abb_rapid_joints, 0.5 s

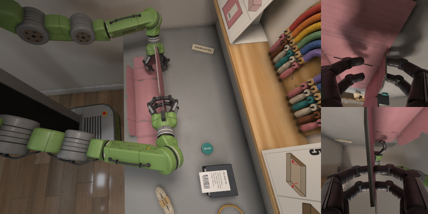R joints 16 32 18 52 122 -133 -128, 623 -110 197, 6 94 -33, -100 4 -6, 0, tips 18 -10 128, 18 5 125, -18 7 127, -18 -9 126. L joints 7 30 28 34 69 -118 -134, 627 143 31, -1 -49 -87, 98 17 -10, 40, tips 18 28 131, 18 -28 131, -18 -28 131, -18 28 131. Torso joints 654. Base. Camera 595 -368 799, 3 35 -94, 99 -14 -2
T_ROB_R: MoveAbsJ [15.9,31.7,18.0,51.6,122.0,-132.9,-127.9], vmax, fine, tool0;
T_ROB_R: g_MoveTo 0.0;
T_ROB_R: Set_thumb [17.9,-10.1,127.7];
T_ROB_R: Set_index [18.4,5.4,124.8];
T_ROB_R: Set_middle [-18.4,6.9,126.6];
T_ROB_R: Set_ring [-18.4,-9.0,126.4];
T_ROB_L: MoveAbsJ [7.2,29.6,28.4,34.3,69.0,-117.9,-134.0], vmax, fine, tool0;
T_ROB_L: g_MoveTo 40.0;
T_ROB_L: Set_thumb [18.1,28.5,130.7];
T_ROB_L: Set_index [18.4,-27.6,130.7];
T_ROB_L: Set_middle [-18.4,-27.6,130.7];
T_ROB_L: Set_ring [-18.4,28.0,130.7];
Set_torso [653.9];
Set_base [0.0,0.0,0.0];

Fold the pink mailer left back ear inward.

T_ROB_R: MoveAbsJ [15.8,31.8,17.6,51.1,121.5,-132.7,-128.2], vmax, fine, tool0;
T_ROB_R: Set_thumb [18.3,-3.0,122.3];
T_ROB_R: Set_index [18.4,-5.6,117.8];
T_ROB_R: Set_middle [-18.4,-5.4,118.1];
T_ROB_R: Set_ring [-18.4,4.4,118.2];
T_ROB_L: MoveAbsJ [4.9,12.9,42.7,42.0,67.7,-119.1,-109.9], vmax, fine, tool0;
T_ROB_L: g_MoveTo 39.8;
T_ROB_L: Set_thumb [19.1,28.0,130.8];
T_ROB_L: Set_index [18.4,-27.8,130.8];
T_ROB_L: Set_middle [-18.4,-27.8,130.8];
T_ROB_L: Set_ring [-18.4,28.2,130.8];
Set_base [0.1,0.0,0.0];
